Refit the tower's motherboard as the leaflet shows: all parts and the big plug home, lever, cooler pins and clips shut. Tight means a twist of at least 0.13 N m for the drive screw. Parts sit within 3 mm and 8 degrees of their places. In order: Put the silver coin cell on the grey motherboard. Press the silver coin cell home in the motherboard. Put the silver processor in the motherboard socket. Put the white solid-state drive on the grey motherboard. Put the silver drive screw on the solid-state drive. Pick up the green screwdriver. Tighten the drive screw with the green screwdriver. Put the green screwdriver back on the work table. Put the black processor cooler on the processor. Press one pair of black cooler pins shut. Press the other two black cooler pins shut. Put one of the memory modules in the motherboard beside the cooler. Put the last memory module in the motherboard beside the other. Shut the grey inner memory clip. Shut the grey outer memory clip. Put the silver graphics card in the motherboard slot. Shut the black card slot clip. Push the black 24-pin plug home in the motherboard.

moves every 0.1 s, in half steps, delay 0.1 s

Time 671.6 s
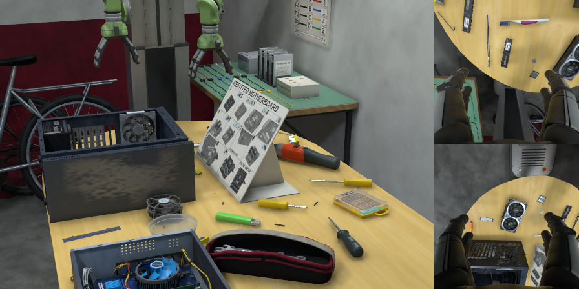C520 R409618811500600500595500532126t518426647i518574647m482574647r482426647e405582883 L496632817500600500405500468126t518574647i518426647m482426647r482574647e498584893

R500498502 L500498502
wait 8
R504502499494500503500 L506500499500498500500
R500498502500500500500t500506500i500494500m500494500r500506500 L500498502500500500500
Rt500512500i500489500m500489500r500511500 L497498505
Rt500511500i500489500m500489500r500511500
Rt500509499i500489499m500489499r500511499
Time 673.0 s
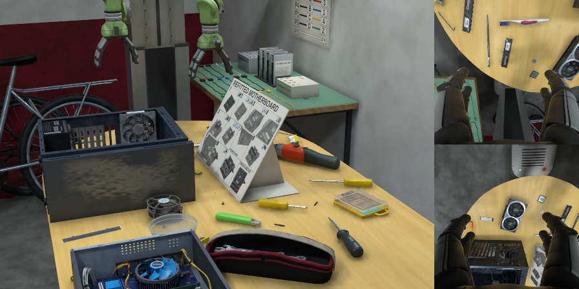C520 R409618811500600500595500532119t518432647i518568647m482568647r482432647e405582883 L496632817500600500405500468126t518574647i518426647m482426647r482574647e498584893

Rt500506500i500489500m500489500r500511500
Rt500505500i500489500m500489500r500511500
Rt500506500i500488500m500488500r500512500
Rt500507500i500489498m500489498r500511498
Rt500508500i500489493m500489493r500511493
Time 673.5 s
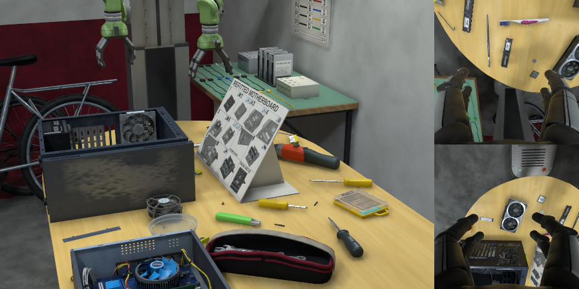C520 R409618811500600500595500532090t518444647i518550647m482550647r482450647e405582883 L496632817500600500405500468126t518574647i518426647m482426647r482574647e498584893

Rt500508500i500488487m500488487r500512487
Rt500508498i500488486m500488486r500512486
Rt500509494i500489490m500489490r500511490
Rt500509491i500489496m500489496r500511496
R509506492487498508500t500510488i500495499m500495499r500505499 L517500495500496500500
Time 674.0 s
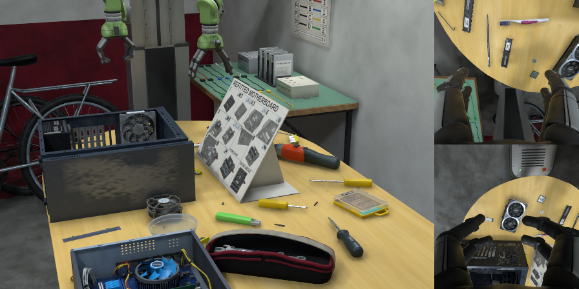C520 R409618811500600500595500532058t518457644i518531632m482531632r482469632e405582883 L496632817500600500405500468126t518574647i518426647m482426647r482574647e498584893

R531518468464492525500t500511490i500495500m500495500r500505500 L553500479500486500500
R550526451445490536500t500509493e493562530 L579498466500480500500e511494480
R557526443437488537500t500508497 L591498462500478500500
R563532454448484529500t500497501i500497499m500497499r500503499 L591498464500478500500
R575546475477478518500t500503498i500492497m500492497r500508497 L589496464498476498500
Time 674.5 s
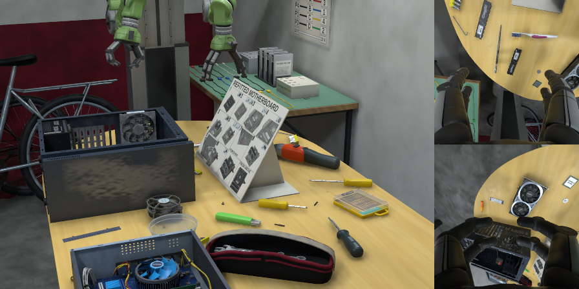C520 R417623800478592466588533533035t518473631i518524631m482524631r482476631e404594888 L511632810500600501410500456126t518574647i518426647m482426647r482574647e502582886

R583562498506472509500t500504499i500500499m500500499r500501500 L570498471498480498500
R587570511525470502500t500506498i500496499m500496499r500504499 L536498486
R587572519534468496500t500502501i500504502m500504502r500496502
R587574523537466491500r500497501
R587574523537464490500
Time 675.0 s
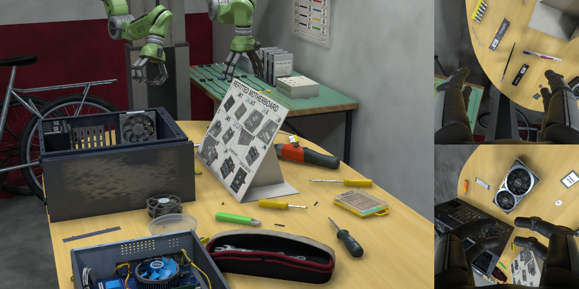C520 R440640798480592465575537555027t518477630i518520629m482520629r482481630e408598881 L526632804500600500417500444126t518574647i518426647m482426647r482574647e508580878

R589574523537464490500
R589574521536464488500
R589574521534464484500
R572560518526472485500
R534528510515486491500
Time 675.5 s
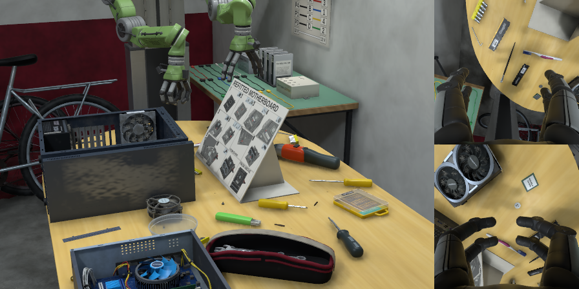C520 R465661805496600494553508584030t518477631i518523631m482523631r482478631e418598869 L526632804500600500417500444126t518574647i518426647m482426647r482574647e508580879

R507506505
hold
R497498505500500498500
hold
hold
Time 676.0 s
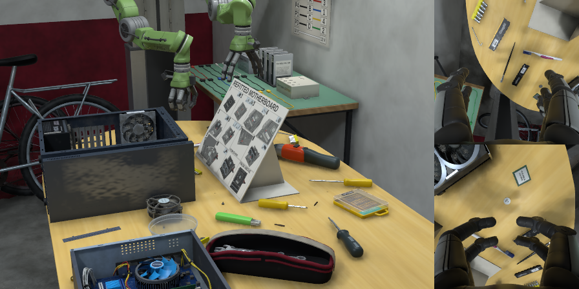C520 R469665806500600500548500588030t518477631i518523631m482523631r482478631e421597866 L526632804500600500417500444126t518574647i518426647m482426647r482574647e508580879

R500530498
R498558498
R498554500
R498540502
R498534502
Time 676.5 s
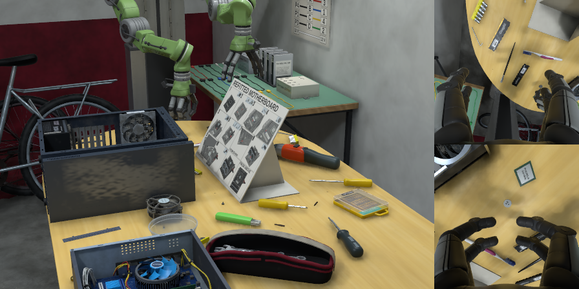C520 R469674806500600500548500588030t518477631i518523631m482523631r482478631e421598865 L526632804500600500417500444126t518574647i518426647m482426647r482574647e508580879

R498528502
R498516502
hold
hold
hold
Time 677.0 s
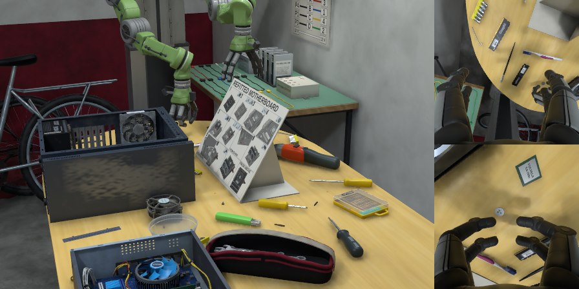C520 R469680806500600500548500588030t518477631i518523631m482523631r482478631e422599864 L526632804500600500417500444126t518574647i518426647m482426647r482574647e508580879

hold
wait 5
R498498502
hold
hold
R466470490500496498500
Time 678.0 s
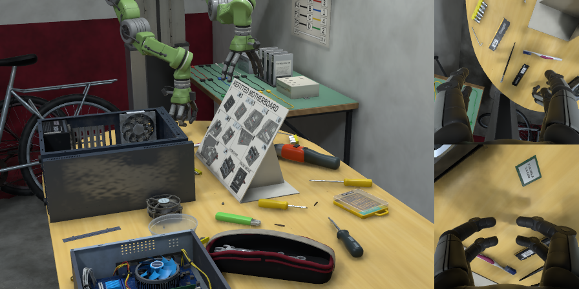C520 R469680806500600500548500588030t518477631i518523631m482523631r482478631e422599864 L526632804500600500417500444126t518574647i518426647m482426647r482574647e508580879

R431440478500492498500
R419430476500490500500
R425434477500492502500
R453460486
R483486497500498502500
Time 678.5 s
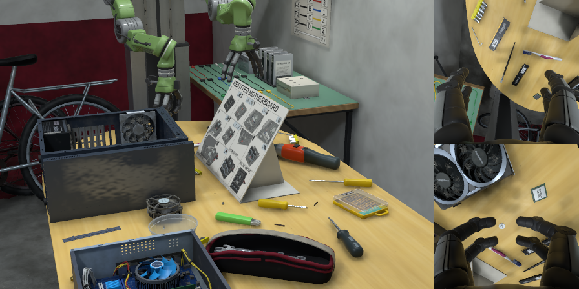C520 R454666801501600499543500590030t518477631i518523631m482523631r482478631e415598868 L525632804500600500417500444126t518574647i518426647m482426647r482574647e508580879

hold
hold
hold
hold
B500498503
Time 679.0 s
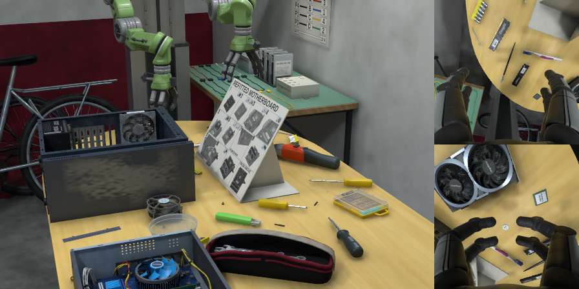C520 R452664800500600500542500591030t518477631i518523631m482523631r482478631e414598868 L526632804500600500417500444126t518574647i518426647m482426647r482574647e508580879

B500493510
B499485521
B499476533
B499468544
B499462553
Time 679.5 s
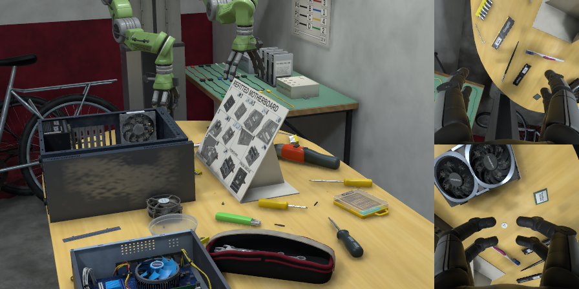C520 R454664799500600500536500593030t518477631i518523631m482523631r482478631e412598865 L528632808500600500420500439126t518574647i518426647m482426647r482574647e504580881

B499457561
B499452568
B499448573
B500446576
B500445577
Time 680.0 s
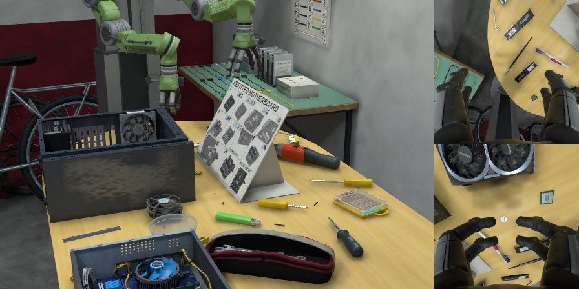C520 R459664796500600500513500599030t518477631i518523631m482523631r482478631e403598849 L528632821500600500437500422126t518574647i518426647m482426647r482574647e489580887

R498500498 B500446577
B500447575
B500449572
B499453566
B499459558
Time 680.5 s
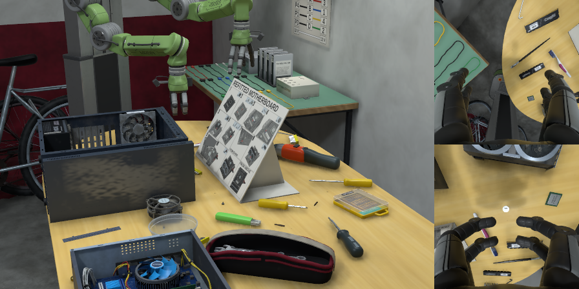C520 R467664793501600500484500599030t518477631i518523631m482523631r482478631e398598829 L526632837500600500462500408126t518574647i518426647m482426647r482574647e470580889

B499465550
B499471541
B499479530
R501498504 B499487519
hold
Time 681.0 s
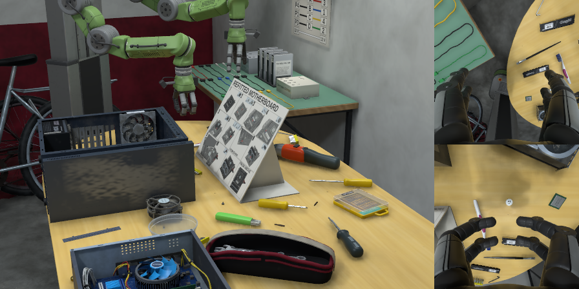C520 R472665793501600500467500594030t518477631i518523631m482523631r482478631e398598816 L522632847500600500479500402126t518574647i518426647m482426647r482574647e458580888

hold
hold
R499528504 B500500501
R496556503
R496554501
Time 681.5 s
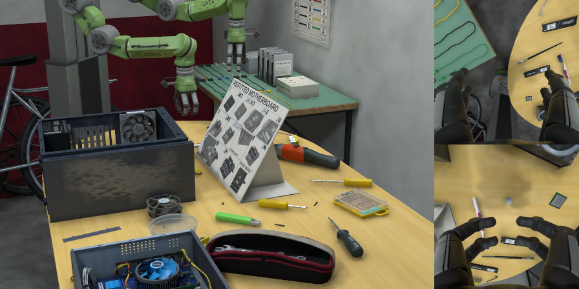C520 R473667794500600500466500594030t518477631i518523631m482523631r482478631e398599815 L522632848500600500480500402126t518574647i518426647m482426647r482574647e457580888

R496542501
R496534501500502500500
R498528502
R500514502
hold
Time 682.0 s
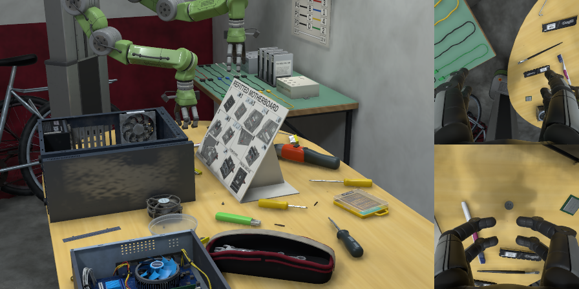C520 R472678793500600500467500594030t518477631i518523631m482523631r482478631e400600815 L522632848500600500480500402126t518574647i518426647m482426647r482574647e457580888

R498498500
hold
hold
hold
hold
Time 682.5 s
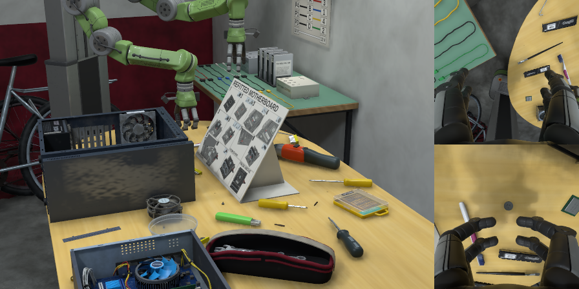C520 R472679794500600500467500594030t518477631i518523631m482523631r482478631e400600815 L522632848500600500480500402126t518574647i518426647m482426647r482574647e457580888

R486522500
R474544501498498500500
R478544502
R492532501
R498524500
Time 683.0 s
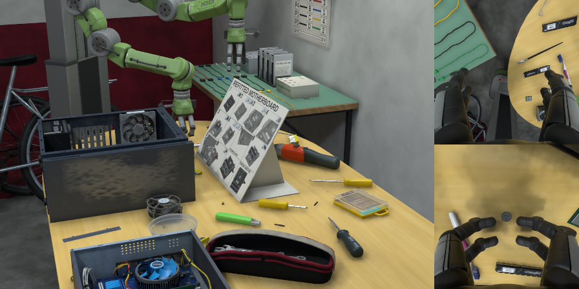C520 R469687794499600499466500594030t518477631i518523631m482523631r482478631e398601815 L522632848500600500480500402126t518574647i518426647m482426647r482574647e457580888

R498520500
R498510500
hold
hold
hold
hold
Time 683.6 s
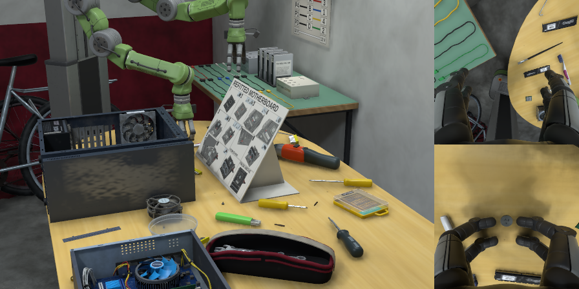C520 R469691794500600499466501594030t518477631i518523631m482523631r482478631e399601815 L522632848500600500480500402126t518574647i518426647m482426647r482574647e457580888

R500502500
R500504500
hold
hold
Rt500500499
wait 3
Rt500503500i500497500m500497500r500503500
Rt500505500i500495500m500495500r500505500
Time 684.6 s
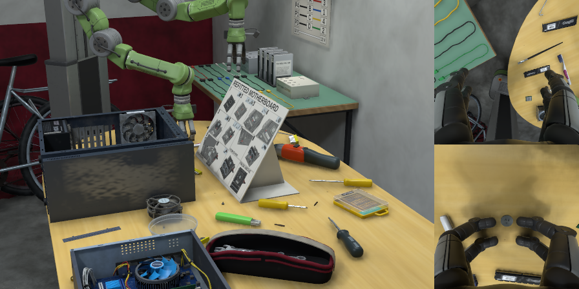C520 R469691794500600499466500594030t518477630i518523631m482523630r482478631e400601815 L522632848500600500480500402126t518574647i518426647m482426647r482574647e457580888

Rr500505500
Rt500503500i500495500m500495500r500505500
Rt500502500i500495500m500495500r500505500
Rt500502500i500495500r500505500
Rt500503500i500495500m500496500r500505500
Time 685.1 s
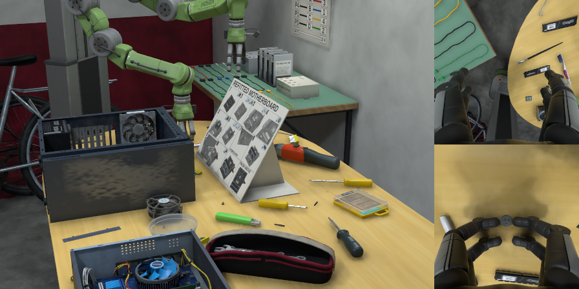C520 R469691794500600499466501594017t518482630i518516630m482516630r482485630e400601815 L522632848500600500480500402126t518574647i518426647m482426647r482574647e457580888

Rt500504500i500495500m500496500r500505500
Rt500499500i500501500m500496500r500505500
Rm500496500r500505500
Rm500496501r500505501
Rm500496500r500505500
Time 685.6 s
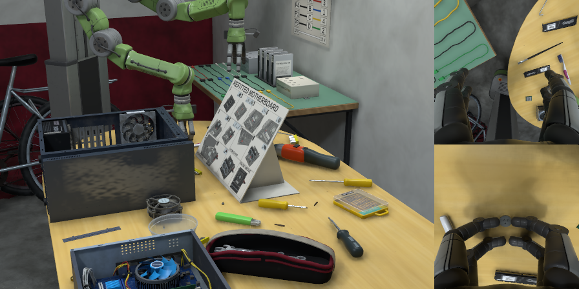C520 R469691794500600499466501594016t518482630i518515630m482510630r482492630e400601815 L522632848500600500480500402126t518574647i518426647m482426647r482574647e457580888

Rm500496500
Rt500503500i500499500m500499500r500501500
Rt500505499i500496498m500497498r500503498
Rt500507498i500492497m500493496r500507496
Rt500504498i500494498m500495497r500505497
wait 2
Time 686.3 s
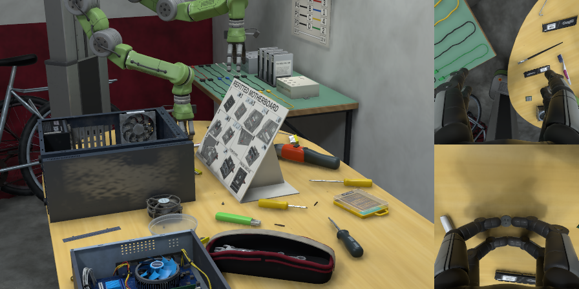C520 R469691794500600499466501594014t518484630i518515630m482507630r482495630e400601815 L522632848500600500480500402126t518574647i518426647m482426647r482574647e457580888

R496498503
R496494501
R498488500
R500478498
R494448491t500506498i500492496m500493497r500507497
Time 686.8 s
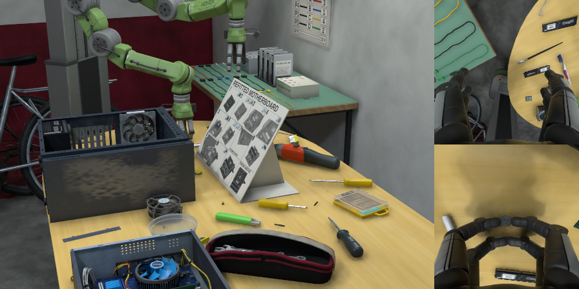C520 R469689794500600499466501594014t518484630i518514631m482507630r482495630e399601815 L522632848500600500480500402126t518574647i518426647m482426647r482574647e457580888

R491418481
R484400468
R478392457
R477392449
R474394444503500504500
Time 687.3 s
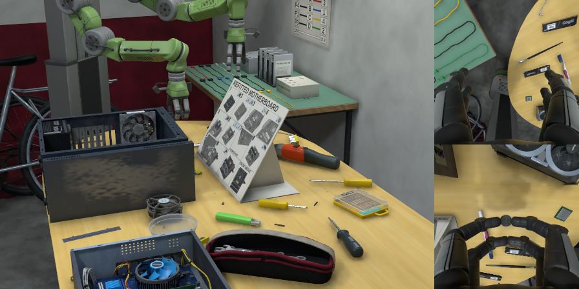C520 R465665786501600499466501594014t518485631i518514631m482507630r482495631e393600815 L522632848500600500480500402126t518574647i518426647m482426647r482574647e457580888

R468400434503500506500
R465408427505500505500
R459422418507500505500
R454438409509498507500
R446462398513498506500
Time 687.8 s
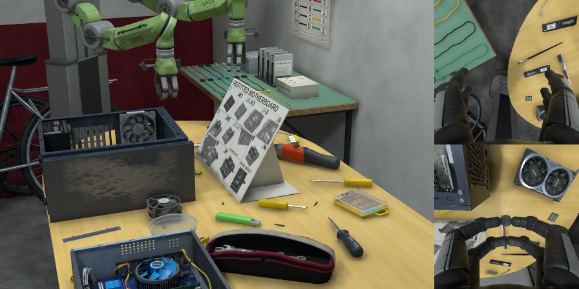C520 R456641766499600504466496594014t518485631i518514631m482507630r482495631e395593810 L522632848500600500480500402126t518574647i518426647m482426647r482574647e457580888

R443482392517498505500
R438500391519498507500
R439514393519500507500
R437526397517500505500
R436534402517498503500
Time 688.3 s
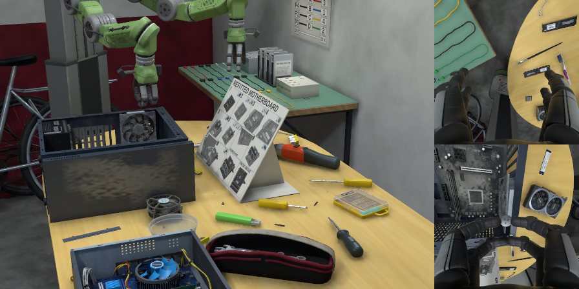C520 R440640738494597522465477591014t518485631i518514631m482507630r482495631e400584791 L522632848500600500480500402126t518574647i518426647m482426647r482574647e457580888

R434546410515498503500
R434558422509498503500
R437568442502500502500
R445572463
R458568483494500499500
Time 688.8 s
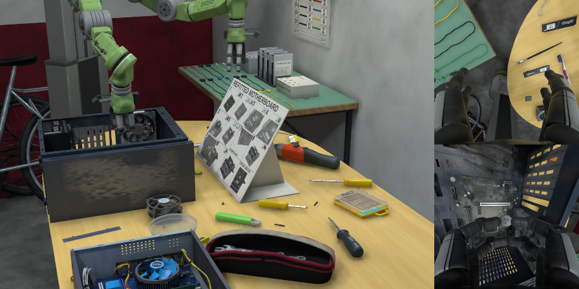C520 R422656717491594534465465587014t518485631i518514631m482507630r482495631e401578767 L522632848500600500480500402126t518574647i518426647m482426647r482574647e457580888

R469560497
R480548503494500499500
R489538506
R491532508
R493526507
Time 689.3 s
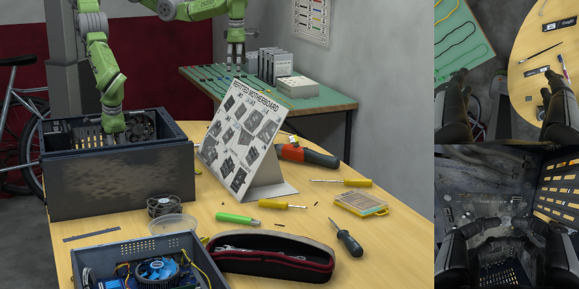C520 R416670716492595531464468588014t518485631i518514631m482507630r482495631e399579764 L522632848500600500480500402126t518574647i518426647m482426647r482574647e457580888

R497514507
hold
R499498504498500500500
hold
hold
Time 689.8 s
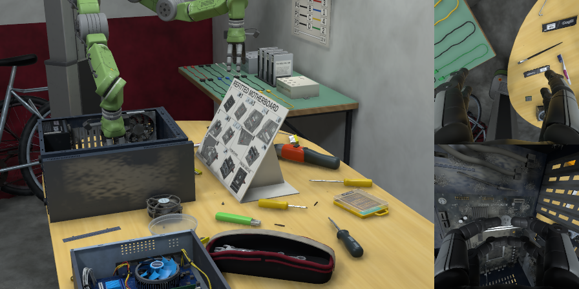C520 R416673717492595530465469588014t518485631i518514631m482507630r482495631e398580764 L522632848500600500480500402126t518574647i518426647m482426647r482574647e457580888

hold
hold
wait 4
R499496504
Rt500506496m500493496r500507495
R499496504
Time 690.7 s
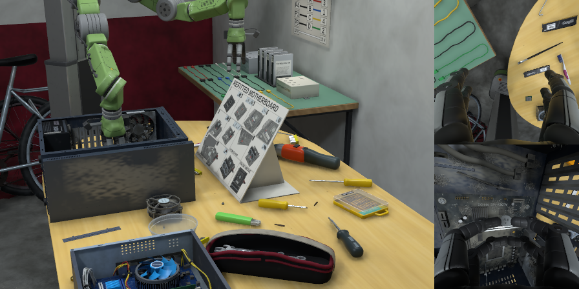C520 R416673717492595530465469588014t518485631i518514631m482507630r482495631e398580764 L522632848500600500480500402126t518574647i518426647m482426647r482574647e457580888

hold
hold
R499508518
R500520535
R501526540
